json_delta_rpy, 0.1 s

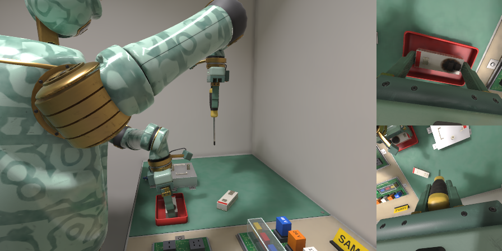R 554 -57 309, -4 3 -100, 65 76 0, 29. L 337 -75 26, 14 -9 -99, -55 -83 0, 95. Base. Camera -23 -586 388, 64 74 -19, 75 -66 -3

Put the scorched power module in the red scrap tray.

{"right": {"grip": 0.00}, "left": {"grip": 0.93}}
